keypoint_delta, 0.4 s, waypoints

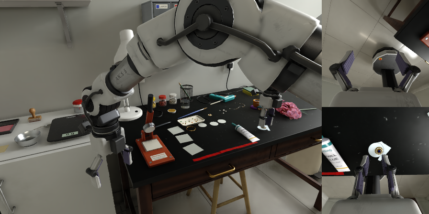R 460 433 798, -1 100 0, 93 1 37, 31. L -142 371 423, 0 100 0, 60 0 80, 96. Camera 467, -1 39 92, 100 4 0

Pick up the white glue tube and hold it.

R385479484483500487519500510 L498501499501500500501501500
